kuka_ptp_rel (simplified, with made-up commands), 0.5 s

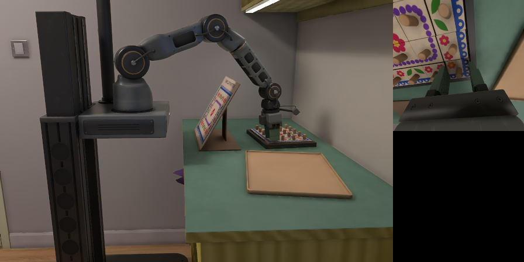R joints -14 62 78 -2 34 9, 602 133 45, 11 1 -99, 12 -99 0, 42. Torso joints 587. Base. Camera 238 -1207 406, 4 97 -24, 100 -4 0

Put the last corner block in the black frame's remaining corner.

PTP_REL {A1 2.79, A2 -9.34, A3 5.68, A4 0.65, A5 3.62, A6 -3.34}
